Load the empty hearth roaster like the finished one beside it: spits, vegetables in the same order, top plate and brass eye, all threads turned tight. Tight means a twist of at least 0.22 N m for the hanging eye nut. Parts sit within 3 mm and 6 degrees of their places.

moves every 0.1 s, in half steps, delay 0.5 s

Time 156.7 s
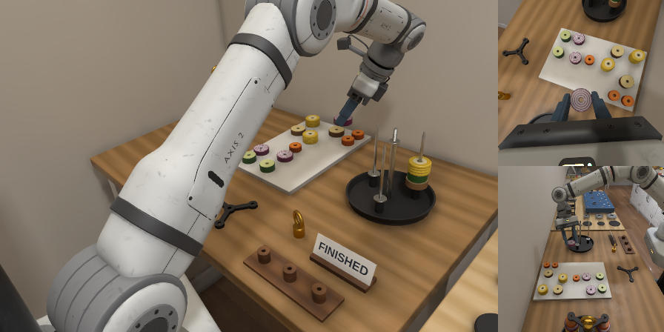C532 R542596450455587520539499592040e508521371

R566496414
R554512430
R534524455
R519526477
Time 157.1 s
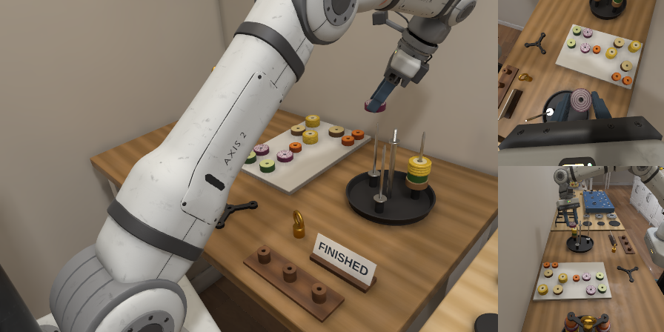C532 R556582432455587520539499592040e512516361

R505518491
hold
hold
R499500501
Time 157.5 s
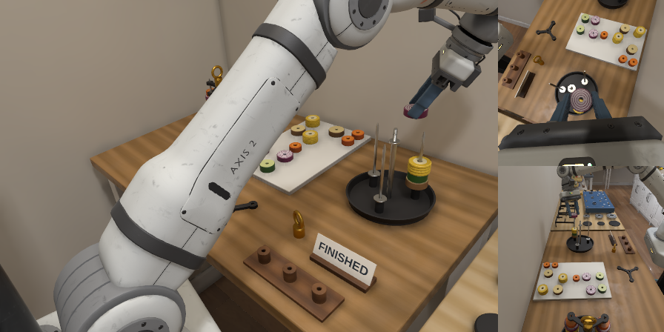C532 R569581414455587520539499592040e518516353

hold
hold
hold
R500512500
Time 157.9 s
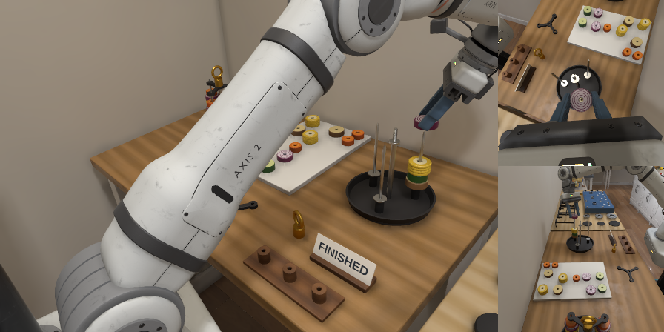C532 R572584411455587520539500592040e520517352

R500526500
R499538499
R499544499
R499556499
R500562500
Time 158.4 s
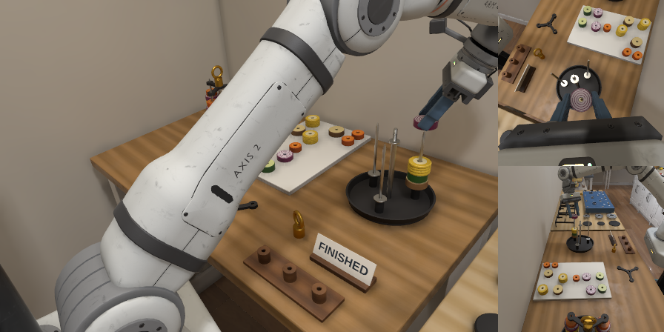C532 R572585411455587520539500592040e520517352

R500556500
R500538500
R500520500
R500510500500500500512
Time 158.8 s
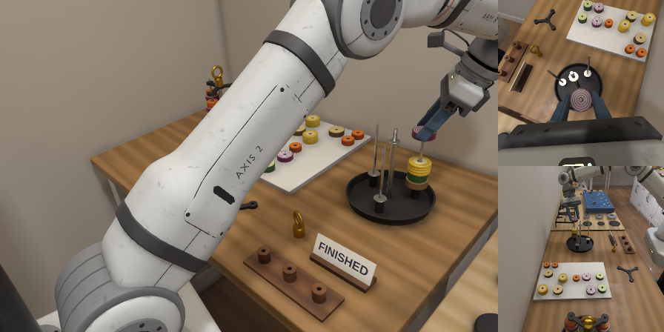C532 R572593411455587520539500592040e521519353

R500504500
hold
hold
hold
